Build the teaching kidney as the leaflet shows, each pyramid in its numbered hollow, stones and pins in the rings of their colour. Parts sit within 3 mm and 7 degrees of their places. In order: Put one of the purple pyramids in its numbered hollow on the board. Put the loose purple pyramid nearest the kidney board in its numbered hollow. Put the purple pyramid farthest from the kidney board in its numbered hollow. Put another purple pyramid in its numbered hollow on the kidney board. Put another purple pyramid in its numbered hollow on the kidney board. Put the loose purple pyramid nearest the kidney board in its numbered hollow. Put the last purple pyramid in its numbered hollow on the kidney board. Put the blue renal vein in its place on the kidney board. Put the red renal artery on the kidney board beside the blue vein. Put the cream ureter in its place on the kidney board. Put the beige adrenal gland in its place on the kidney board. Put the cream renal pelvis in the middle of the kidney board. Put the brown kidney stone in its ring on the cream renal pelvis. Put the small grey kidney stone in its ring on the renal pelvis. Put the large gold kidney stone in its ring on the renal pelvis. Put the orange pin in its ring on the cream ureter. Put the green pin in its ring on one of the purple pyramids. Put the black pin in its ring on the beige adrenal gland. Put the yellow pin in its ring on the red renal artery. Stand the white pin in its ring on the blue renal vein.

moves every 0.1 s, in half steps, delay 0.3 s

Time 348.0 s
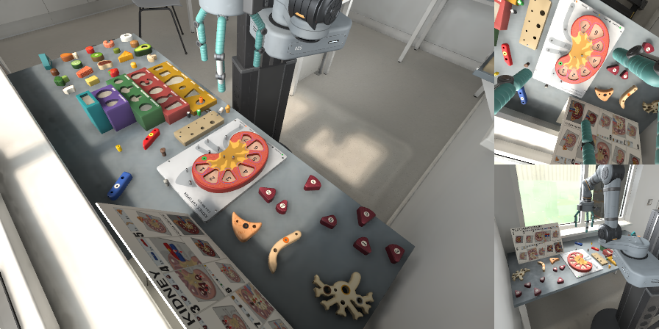C553 R489586380499600500592501539128e533494417

hold
B501500497
B502501489
B503502478
B505502466
B508503456
B509504447
B510505439
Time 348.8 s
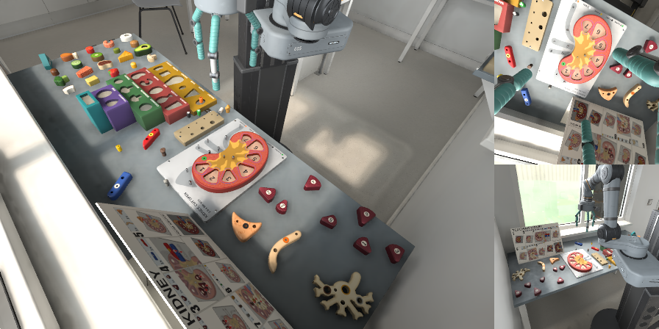C553 R486586381499600500594501535128e532494416

B511506432
B513508426
B513509423
B512509422
B511510420
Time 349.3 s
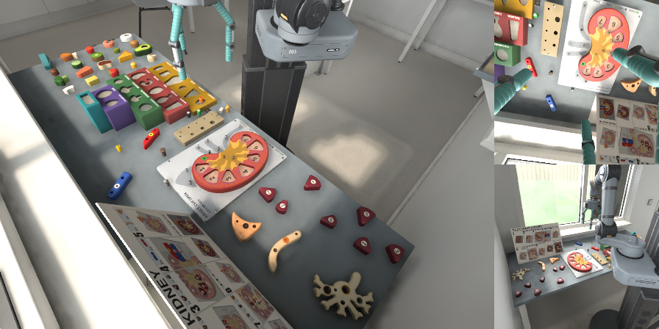C553 R470586390499600500599501513128e523494414

B511511421
B510511424
B508511429
B507510433
B506509440
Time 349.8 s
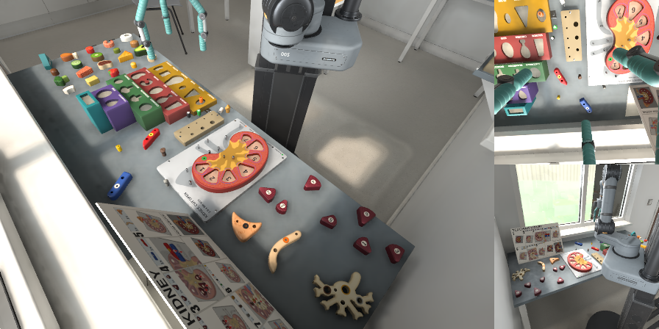C553 R454586407499600500599501484128e512494414

B505508450
B504507460
B502505470
B501503480
hold
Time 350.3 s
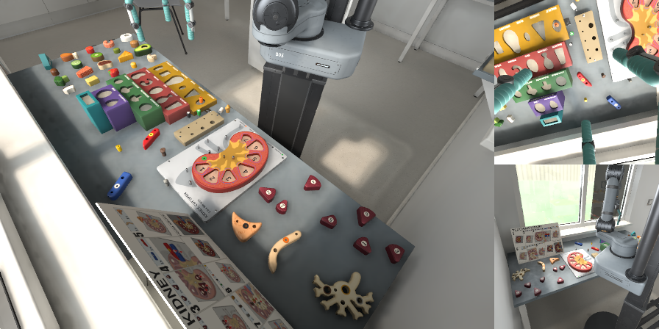C553 R447586424499600500593501462128e504494418

hold
hold
hold
hold
R512504492500496500500
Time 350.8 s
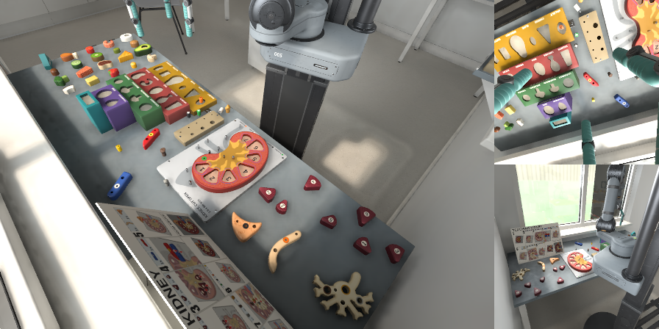C553 R446586428499600501591501458128e503494420

R529508481500488500500
R554514463500480500500
R573518448500472500500
R584522442500468500500
R588524440500466500500
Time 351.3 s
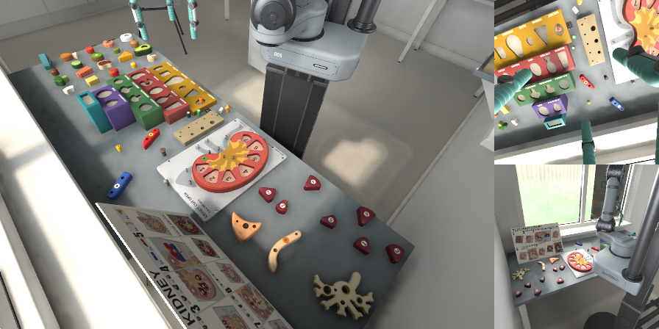C553 R450587425499600501593501464128e506494419

R588524440501466499500
R587524439500466497500e568500476
R587524439499466499500e564500472
R588524440499468499500e564500478
R588522440500468497500e560500485
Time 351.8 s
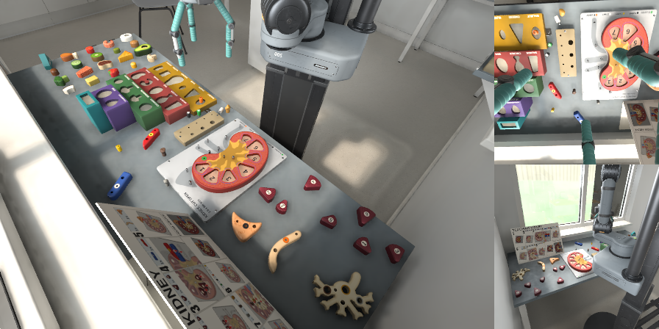C553 R473593409499600501600501493128e525493414

R588522440501466499500e556500489
R587524439500466500500e552500494
R588524440499466499500e546502494
R588524440499466499500e541504494
R588524440499466499500e537504496
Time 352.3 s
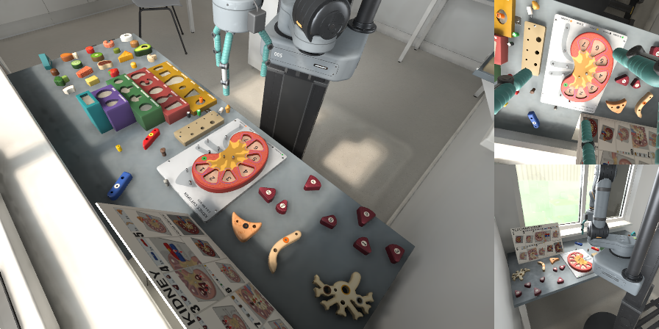C553 R497600392499600501597501524128e542493408

R586522440500466500500e532506492
R587522439499466499500
R587524439499466499500
R588524440499466499500
R584524442499468499500
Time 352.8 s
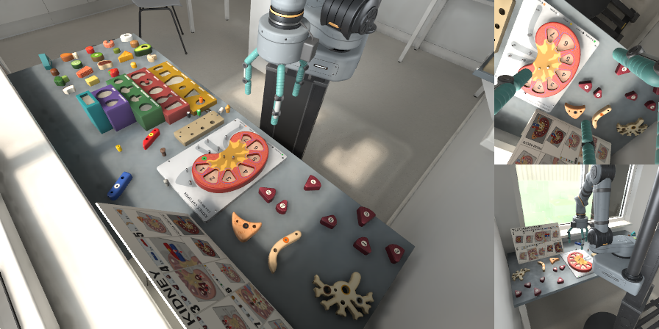C553 R520606376499600501585500553128e553494407

R577524446499470499500
R551526463497480497500
R522524482497490497500
R505514494
hold
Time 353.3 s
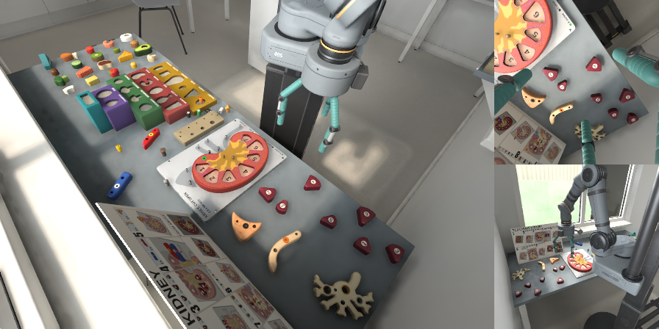C553 R542613361499600501566500575128e559497399

R500500500
hold
R500502497500502500460
R508506488500512500460
R517514475500528500460
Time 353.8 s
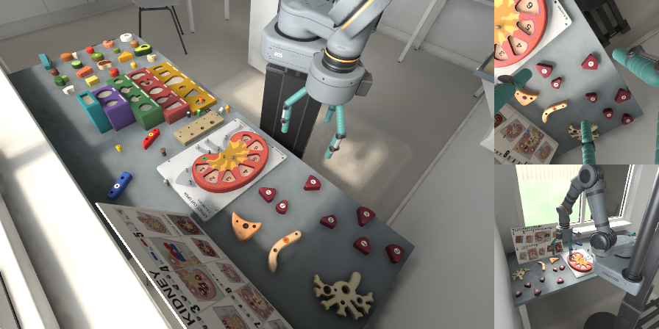C553 R543616360500600500564500577128e559498396

R532524456500548500460
R545532440499564501460
R550538432499572501460
R551538430500574500464
R551538430500576500500
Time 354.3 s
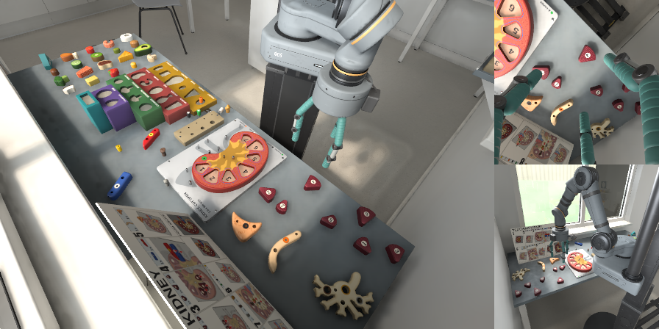C553 R548620353500600500582500557100e559500391

R551538430499576501500
R553538432497576500500
R553538432497576500500e531556458
R551538430497576500500
R551538430497578500500
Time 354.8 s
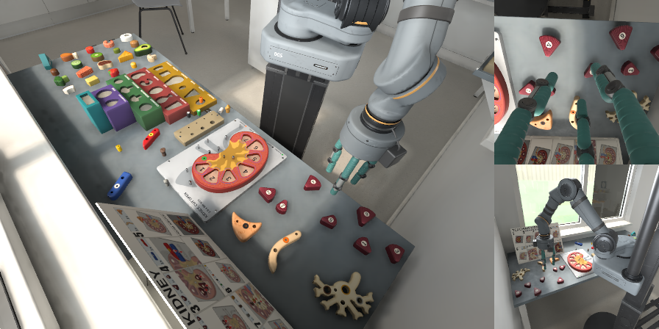C553 R562630334499600501600501491059e566512375

R551538430497576500500
R548540430497574500500
R544548438497566500500
R536554449497554500500
R523550467497534500500
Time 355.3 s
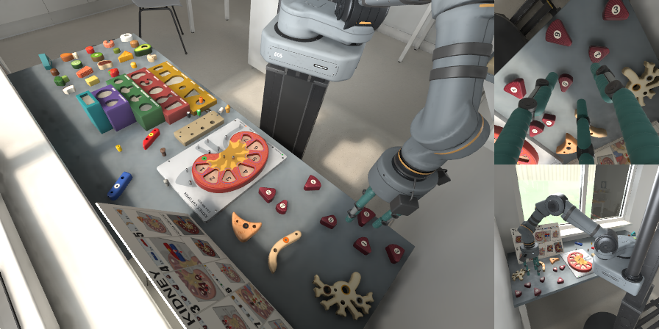C553 R576640316499600501570501428059e574527362

R509538484499516499500
R501520496
hold
hold
hold
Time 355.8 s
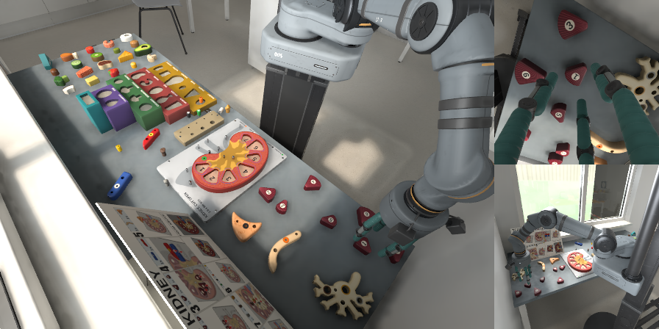C553 R582652307499600501541501409059e578543354

R499514499
R497526500
R497534500497498500500
R497536500
R499532501500500500500
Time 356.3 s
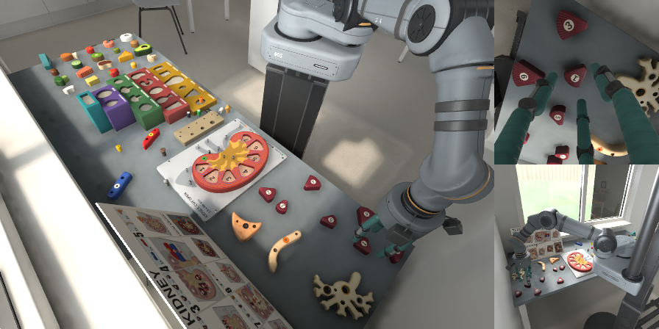C553 R582655307500600501541501409059e578544353

R500526497500500500478
R501516499
hold
hold
hold
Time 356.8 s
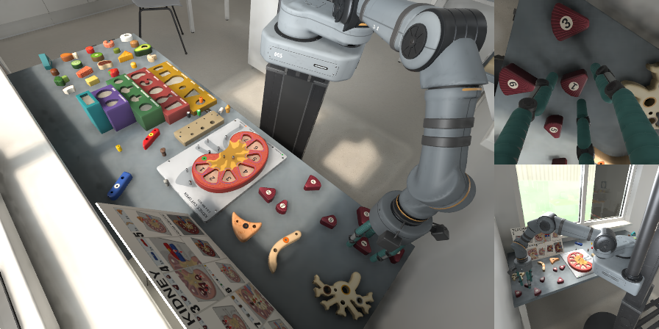C553 R582663306500600500542500409057e578550352

hold
R500496500
R500484500
R499466501
R493438504500498500500
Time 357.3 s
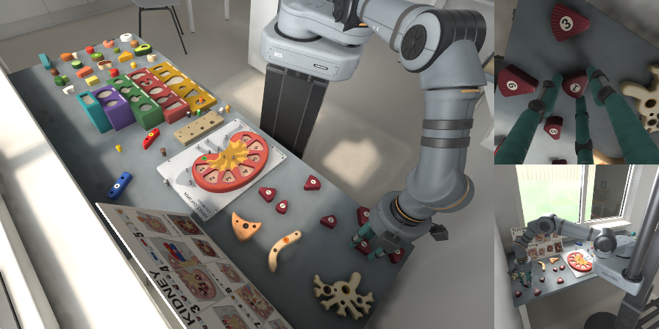C553 R582663307500600500542500409044e578550352

R485418508500494500500e492442523
R457432523503482500500
R426458538503468500500
R405484546501460499500
R401496547500460500500
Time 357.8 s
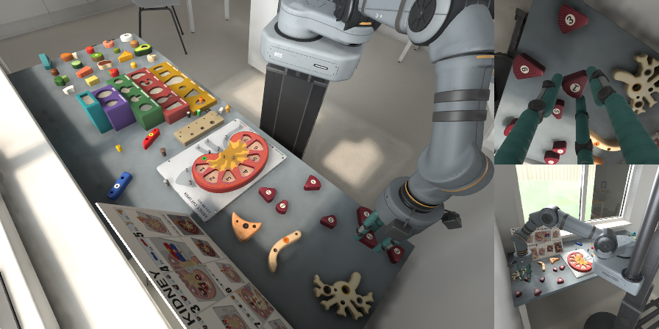C553 R580649308500600499545499411044e577541355

R403500549501460501500
R406500549501458501500
R401500547501458501500
R401500547501458501500e438488516
R401500547501458501500
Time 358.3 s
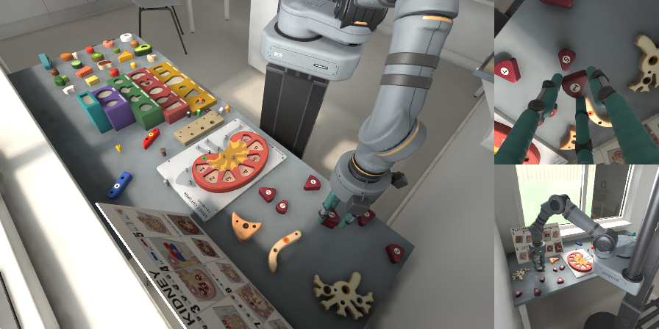C553 R555645320500600499574499433044e563529361

R404500547501458501500
R403500549500458500500
R404500547500458500500
R401500547500458500500
R403500549501458501500
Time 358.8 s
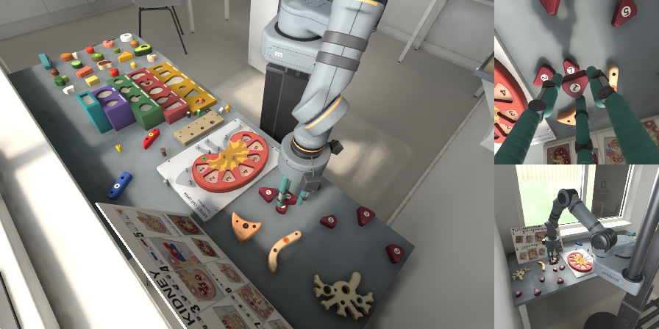C553 R529645333500600499594500466044e546524365

R404500547501458501500
R403500546501458501500
R401500547500458500500
R403500549500458500500e430502528
R403500549500458500500e432506529
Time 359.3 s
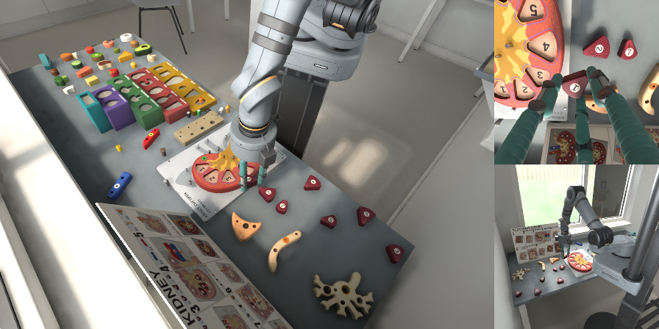C553 R502645346500600499600500505044e526522370

R404500547500458503500e436510528
R415512541500462503500
R429524532500468500500
R458530519500482500500
R482528508
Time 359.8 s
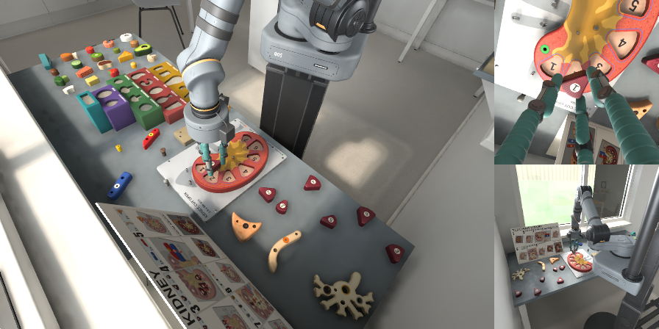C553 R476646359500600500591500542044e507523377

R496516502500498503500
hold
hold
hold
R504502507501502501500
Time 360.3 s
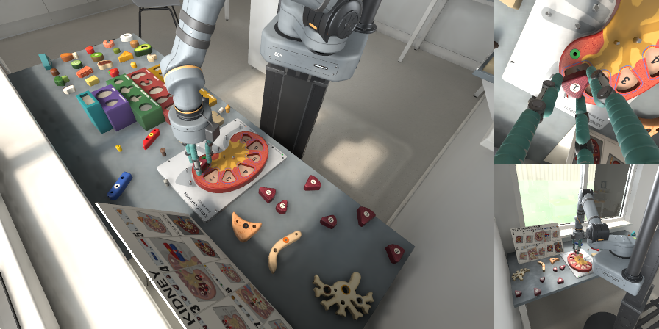C553 R468652363500600500585500553044e497528379

R508504512503502503500
R506508508
R503510503
R500514500
R500514500
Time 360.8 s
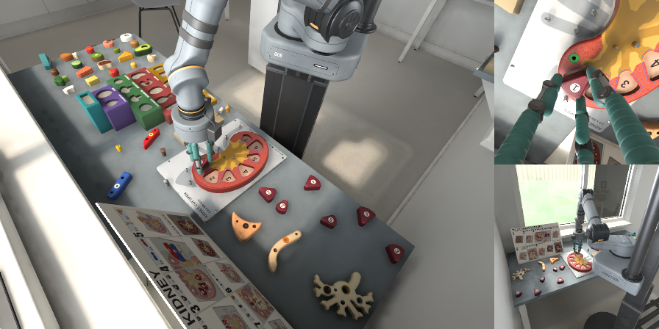C553 R469652365498600501586501552044e498528379

R500512500
R500510500
hold
R500504500
hold
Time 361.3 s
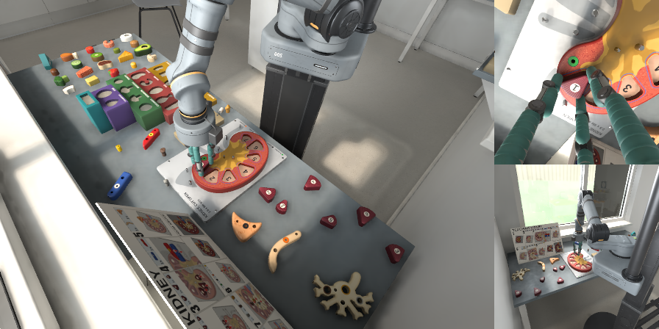C553 R469656365498600501586501552044e497530378

hold
R500504500500500500511
hold
hold
hold
hold
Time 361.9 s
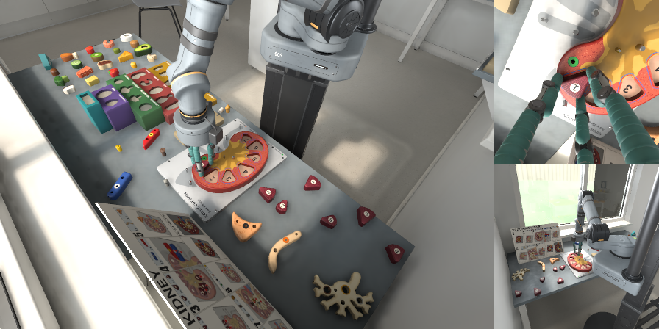C553 R469656365498600500585501552045e496531379

hold
R501494501
R501476501
R513458495
R534448487
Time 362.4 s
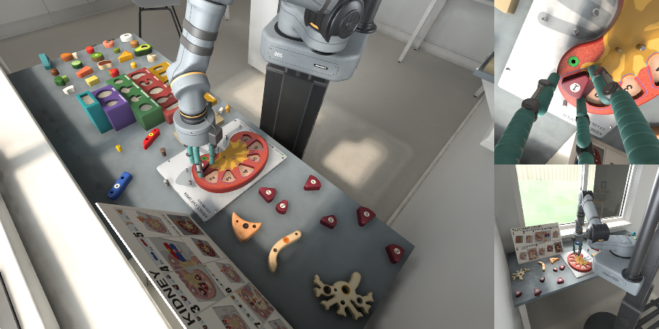C553 R469656365499600500586501552054e496531379

R563456476500498500512
R589478468501496499500
R602496464
R606502462501496499500
R608502461499496499500e579496480
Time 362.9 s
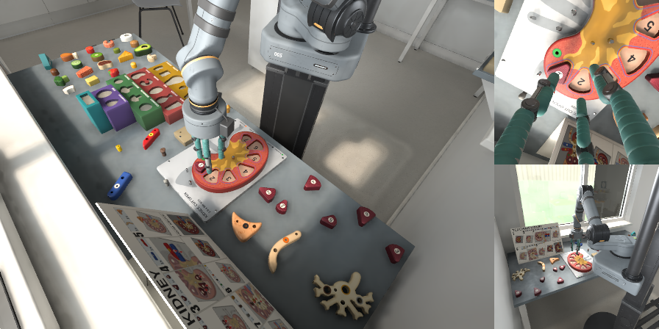C553 R479645361498600500585501552057e505522379

R609500462499496499500
R601506465
R587518469500496497500
R566528476
R534532487
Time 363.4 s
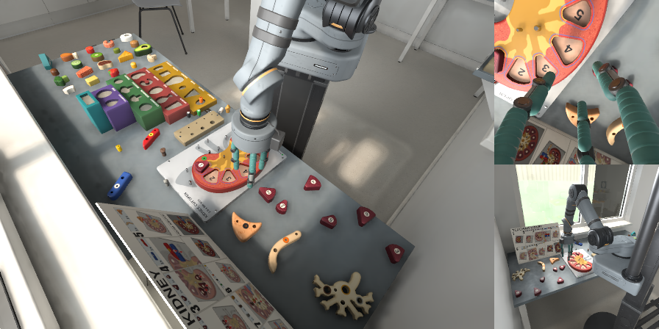C553 R508645351499600500583501555067e525520373

R511526497
hold
R499502499
hold
hold
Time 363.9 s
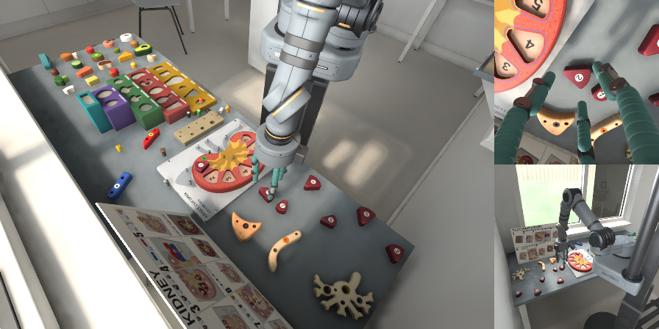C553 R519652347500600500583500557067e533524367

R499514499
R500528497500498500500
R501536496
R501536496
R500534497
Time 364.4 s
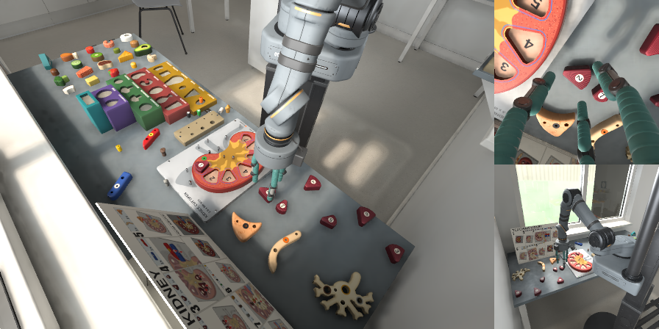C553 R519654347500600500582500557067e533525367

R499526499500500500478
R500514500
hold
R501500501
hold
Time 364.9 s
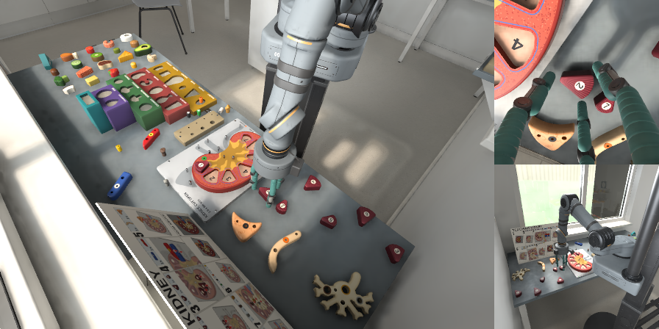C553 R519663346500600500582500557065e530533363

hold
R500498500
R500482500
R499462501500500500504
R493434502500508500500
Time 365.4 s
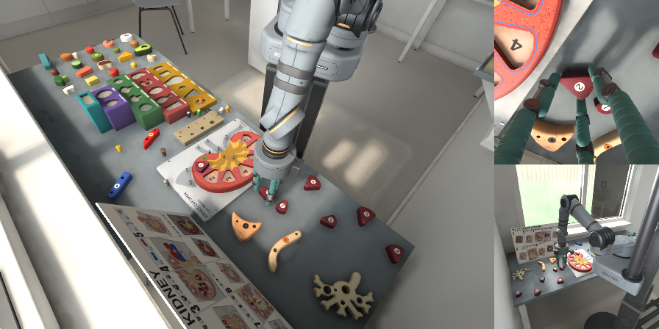C553 R519663346500600500582500557051e530533363

R482418505500520500500
R459436511500542500500e491456539
R437468518501564499500e468488528
R426488518501576499500
R423496518501580501500
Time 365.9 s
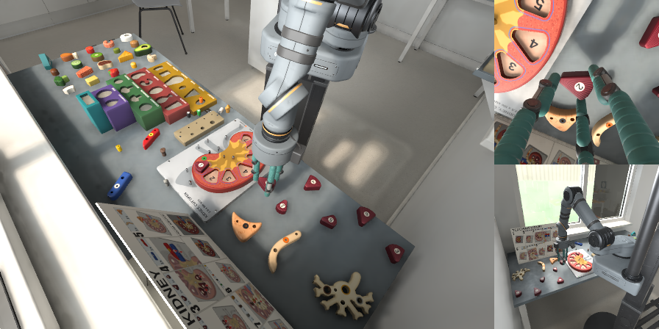C553 R516648347500600499587501548051e532523368

R426502521501580501500
R424500520501580501500
R424500520499580501500
R426502521499578501500
R430510520501574501500
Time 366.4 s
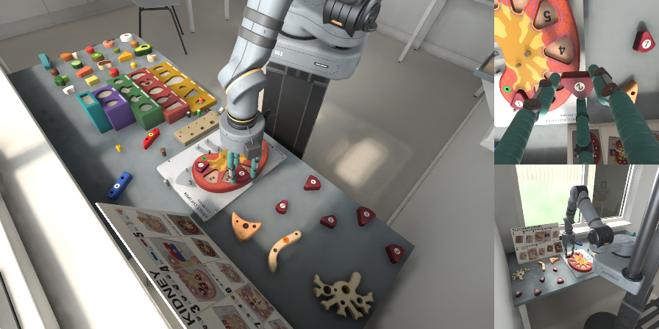C553 R497645352500600500598500480051e522522374

R438520516501564501500
R461528510499542501500
R482530505499520501500
R496518502
hold
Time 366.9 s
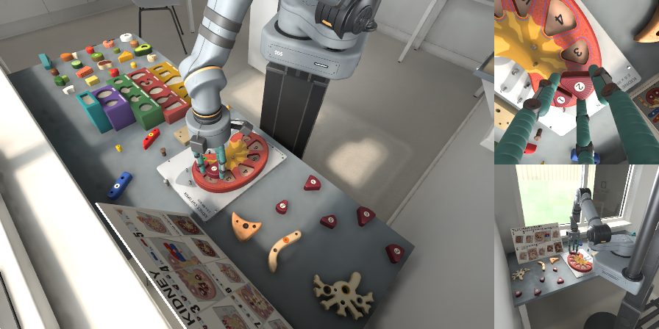C553 R479649357500600500565500424051e508526376

hold
hold
R500508500499498499500
R501516499498498496500
R500520500
R500518500
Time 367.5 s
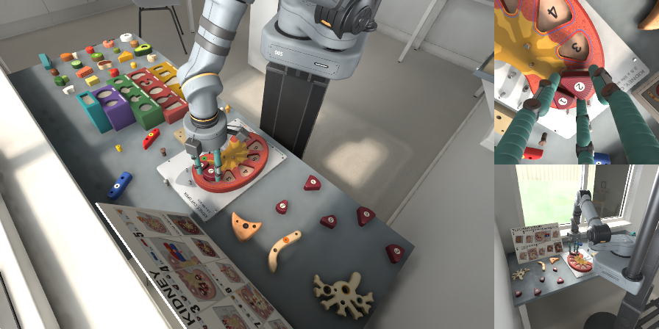C553 R477652358500600500561500421051e506529376

hold
hold
R500502500500500500511
hold
hold
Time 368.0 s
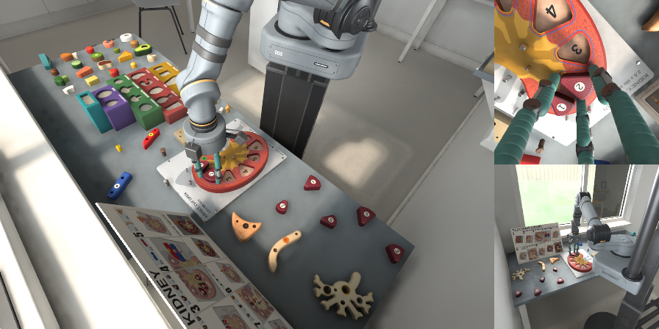C553 R478656358502600499562498421052e503532376

hold
R499498499
R499484499
R503468497500496500500
R520454494500484500500
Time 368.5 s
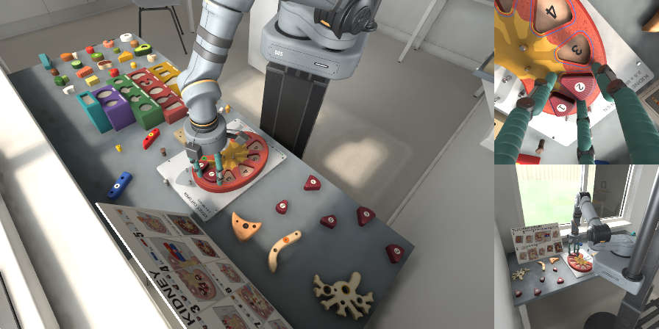C553 R478656358501600499562498421062e503532376

R538450486501468499487
R556466478503450500500
R568488473503438500500
R575500469501432501500
R574502470501432501500
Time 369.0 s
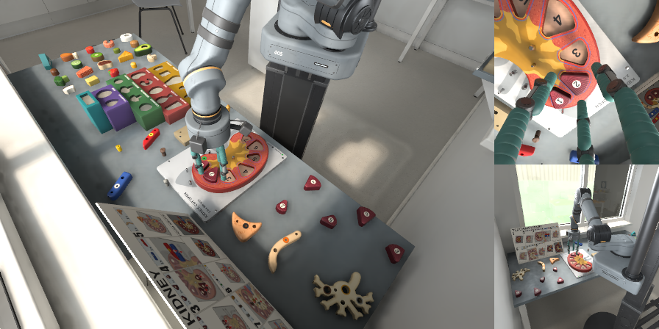C553 R481647356502600499571498429063e509525376

R574500470501432501500
R574500470500432500500
R574500470500434500500
R574500470501434501500
R575500469501432501500e560504482
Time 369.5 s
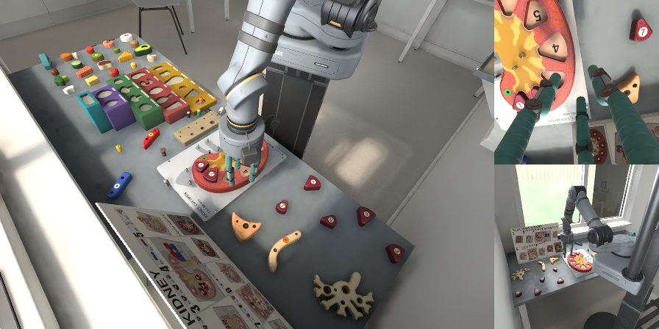C553 R501645348500600502599501483050e523522370

R574500470500434500500
R574500470500434500500
R572500469499432501500
R572500469499432501500
R575500469499434501500
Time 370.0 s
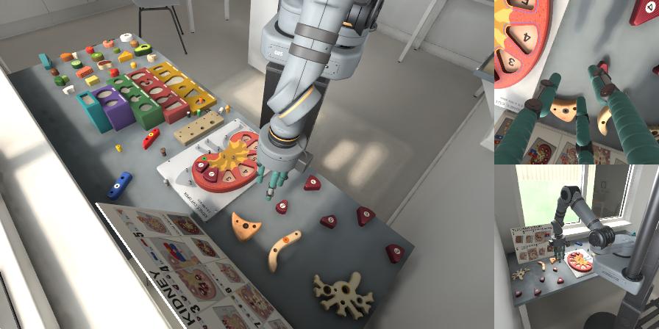C553 R521645340497600502590502544050e538521366

R575500469499434501500
R572500469499434501500
R572500469500432500500
R575500469499432499500
R575500469497432500500
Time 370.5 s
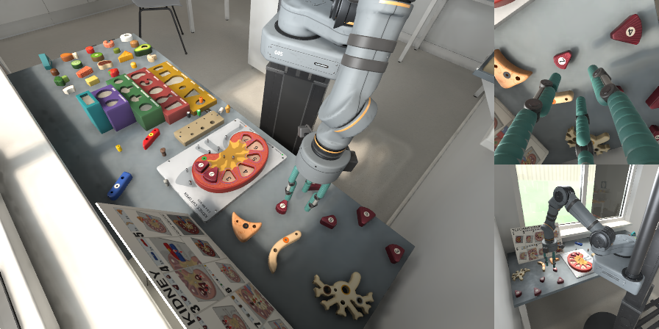C553 R541645331495600499546504589050e553521362

R574500468497434500500
R575500469499434499500
R575502469497434497500
R574500470497434497500
R572500469497432497500e535516497
